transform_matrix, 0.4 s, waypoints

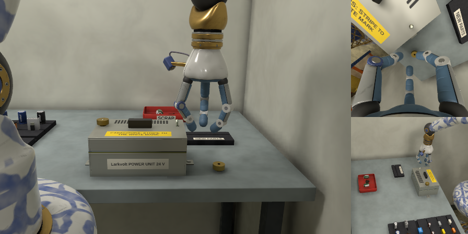R 432 -183 101, 0 0 -100, 63 -78 0, 33, tips 0 -24 146, 22 12 147, -21 13 147. Base. Camera -151 -278 274, 93 25 -26, 26 -97 2
matrix: 0.779 0.627 -0.003 0.432 0.627 -0.779 0.000 -0.183 -0.002 -0.002 -1.000 0.101; gripper: 0.033; thumb: 0.000 -0.024 0.146; index: 0.022 0.012 0.147; middle: -0.021 0.013 0.147
base: 0.000 0.000 0.000

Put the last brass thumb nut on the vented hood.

matrix: 0.347 0.938 -0.001 0.435 0.938 -0.347 0.001 -0.218 0.000 -0.001 -1.000 0.048
